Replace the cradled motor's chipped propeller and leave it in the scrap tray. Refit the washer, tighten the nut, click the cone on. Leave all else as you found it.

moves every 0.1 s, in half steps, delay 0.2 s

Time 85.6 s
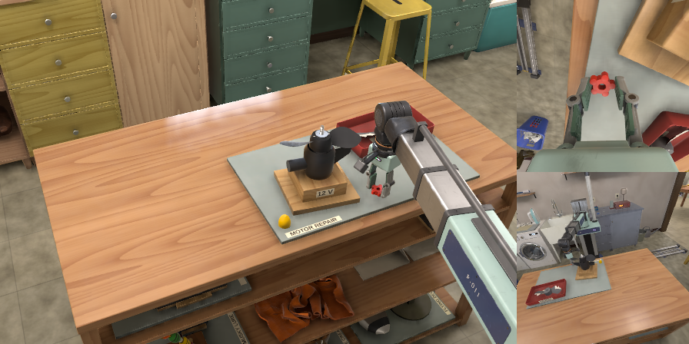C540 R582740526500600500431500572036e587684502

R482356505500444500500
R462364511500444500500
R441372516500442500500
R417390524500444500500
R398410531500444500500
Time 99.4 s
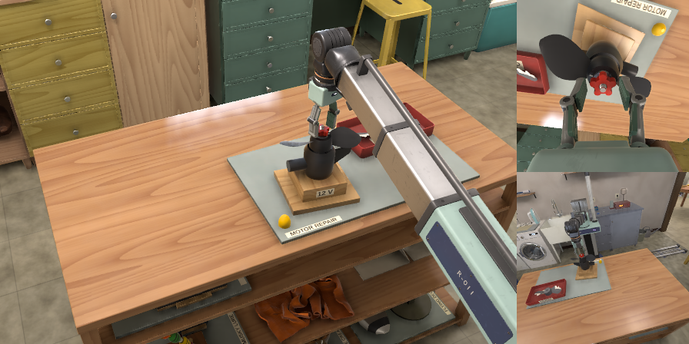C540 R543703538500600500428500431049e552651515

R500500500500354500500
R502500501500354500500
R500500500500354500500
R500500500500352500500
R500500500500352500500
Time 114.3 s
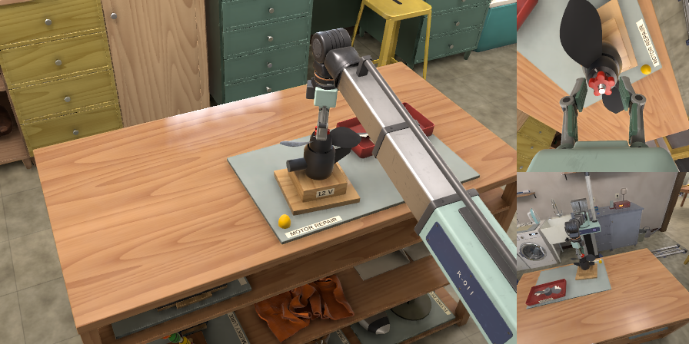C540 R543703537500600500496500400049e552652515

hold
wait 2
R500500500500500500460
R500500500500500500460
R500500500500500500460
R500500500500500500460
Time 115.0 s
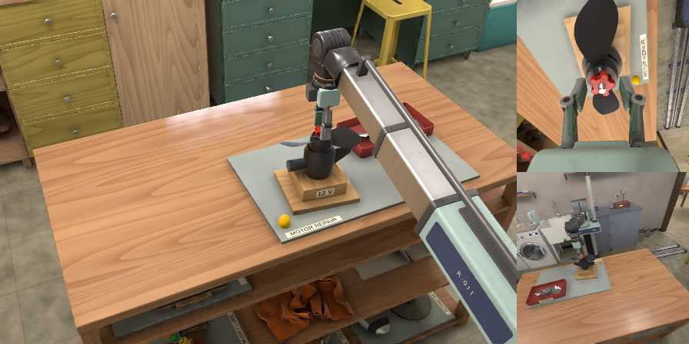C540 R543703537500600500518500402049e552652515

R500502500500500500463
hold
R500502500500516500500
R500502500500542500500
R500502500500568500500
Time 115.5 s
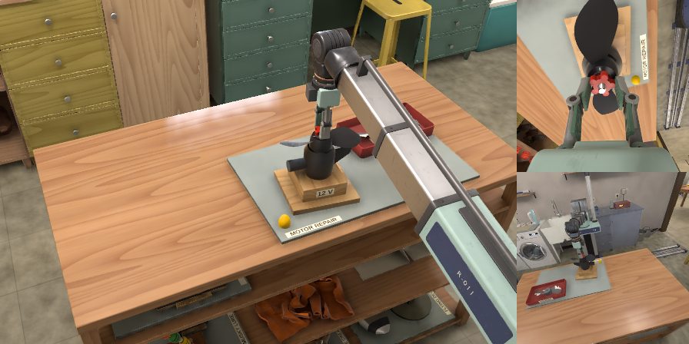C540 R543703537500600500518500402036e552652515

R500502500500586500500
R501502498500578500500
R501502498500552500500
hold
hold
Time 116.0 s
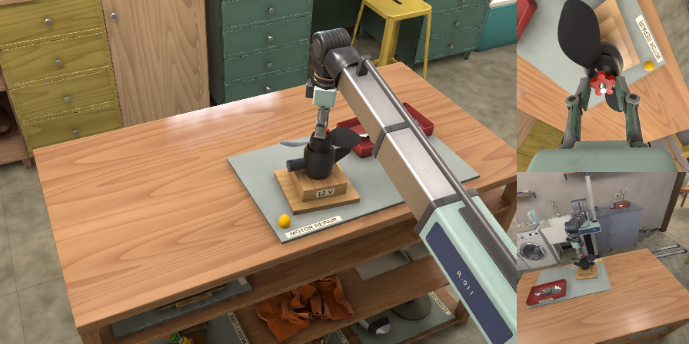C540 R543703538500600500475500403037e552652515

hold
hold
R501500496498504499513
hold
hold
hold
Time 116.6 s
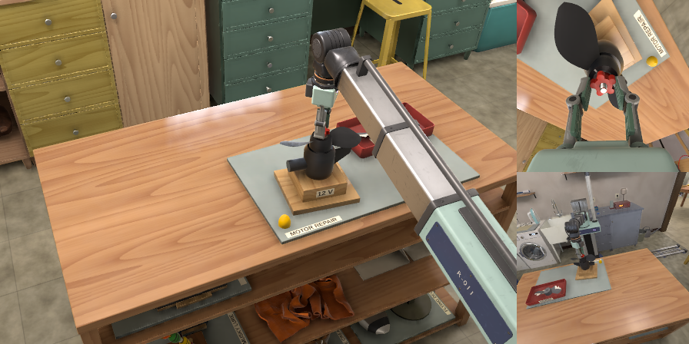C540 R543703538500600500469500405037e552652515

R500488500500500500496
R500464500
R496440492502496501500
R485422478500490500500
R470430454500482500500
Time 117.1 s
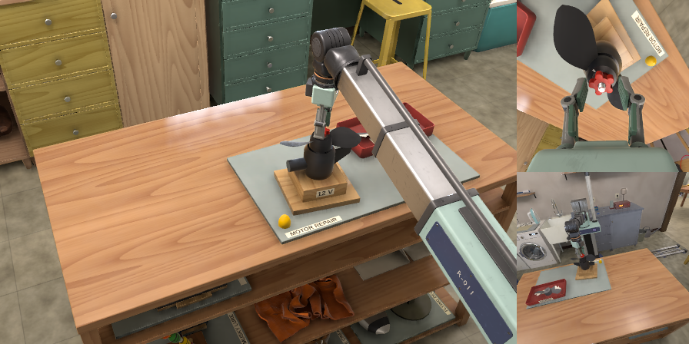C540 R543702537500600500468500405045e552650515

R451456429500476500500
R439490407500472500500
R431520397500470500500
R433546398500470500500
R437568406500470500500
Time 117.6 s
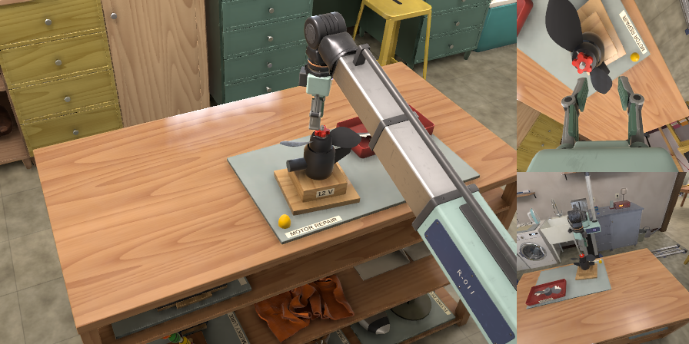C540 R536690527500600500480500402046e546641506

R447590420499470502500
R457608434499470502500
R466620449499470502500
R475628462500470500500
R483630475500470500500
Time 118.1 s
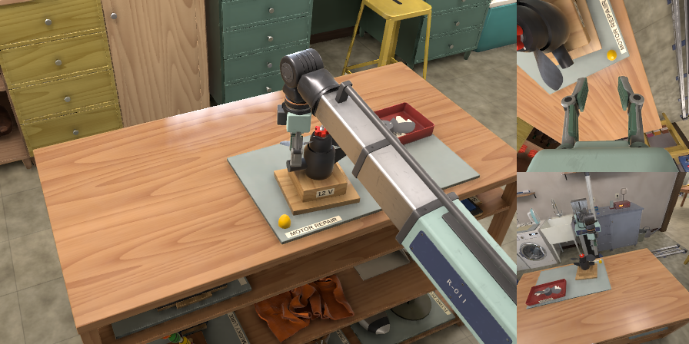C540 R524704509500600500501500400046e537653488

R491632485500472500500
R494622491500476500500
R498602496500482500500
R498570499
R500538500
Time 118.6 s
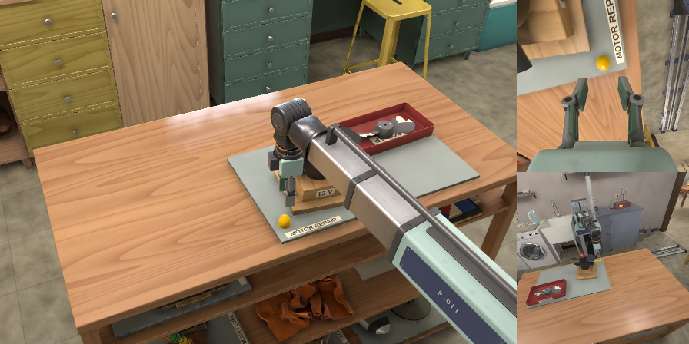C540 R520731503500600500522500402046e534676482

hold
hold
hold
R502516501
R502530501
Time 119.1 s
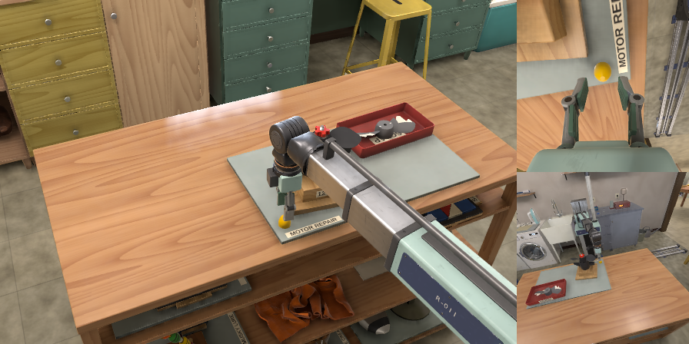C540 R520740503500600500526500404046e534684482

R502548501
R500552500
R500544500
R500532500
R500518500
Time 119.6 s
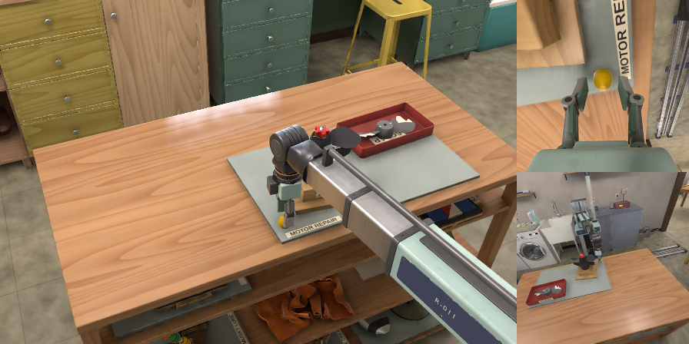C540 R520747503500600500526500403045e534689482

R500510500
hold
hold
R500500500500500500460
R500500500500500500460
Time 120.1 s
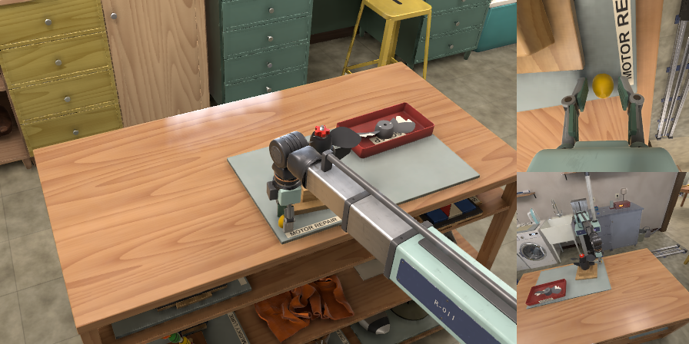C540 R520751503500600500526500403046e534693482

R500500500500500500460
hold
R500500500500500500469
hold
R500496500
R500480500
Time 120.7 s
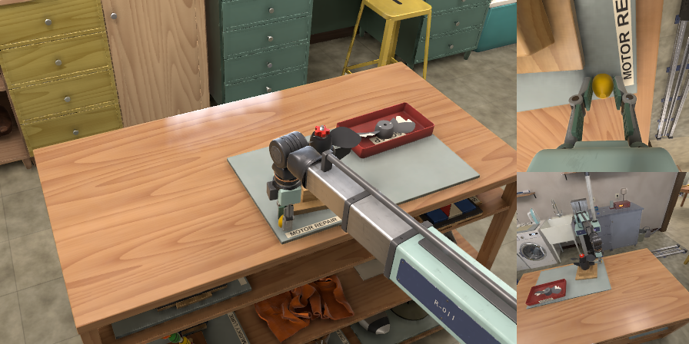C540 R520751503500600500526500403030e534693482

R500458500
R500424500
R500394500
R501374503
R504364508
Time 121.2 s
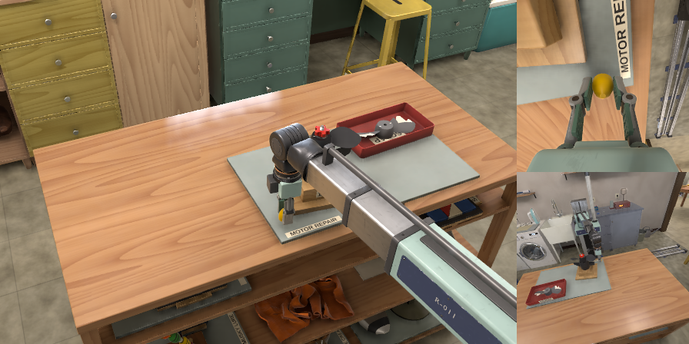C540 R520743503500600500526500403030e534688482

R510360514
R516362523
R525366535
R534374551
R546388568
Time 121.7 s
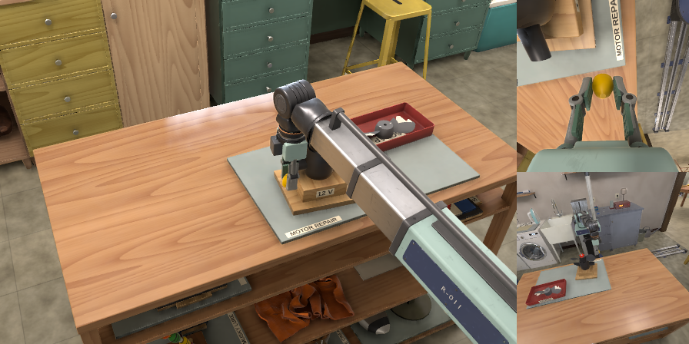C540 R522715506500600500526500403030e535665484

R555404584
R565428598
R570452608
R571478607
R567500599
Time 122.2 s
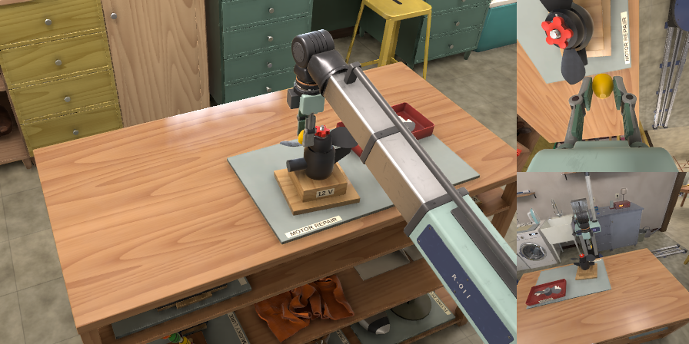C540 R532694521500600500526500403030e542645498

R547518571
R527528542
R512524518
hold
hold
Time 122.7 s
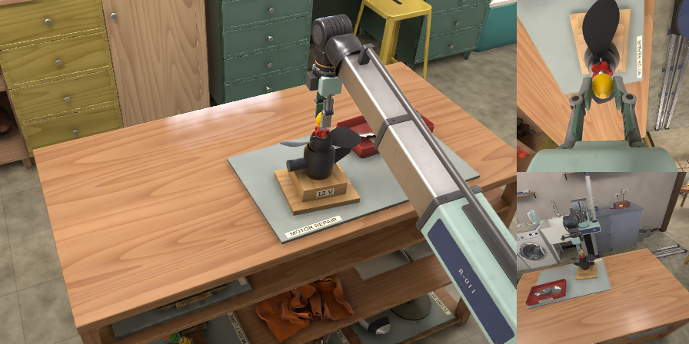C540 R542695537500600500526500403030e551644515

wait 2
R500504500
R500508500
R500512500
R500516500
R500518500
